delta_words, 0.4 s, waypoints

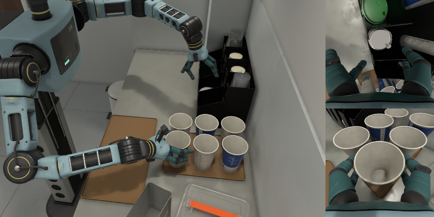R 50 752 636, 68 50 53, 61 0 -79, 95, tips 19 -56 131, 19 55 132, -19 56 131, -19 -56 131. L 173 678 982, 29 96 -4, 93 -29 -24, 112, tips 19 55 131, 19 -92 116, -19 -40 131, -19 63 131. Base. Camera 855, 0 67 74, 100 0 0

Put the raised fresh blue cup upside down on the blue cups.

R right 0 close 34t500514500i500490500m500487500r500513500 L left 48 up 39 near 11 tipnear 11 cw 5 tipright 6 close 32t500489500i500542516m500496500r500483500 B500500500
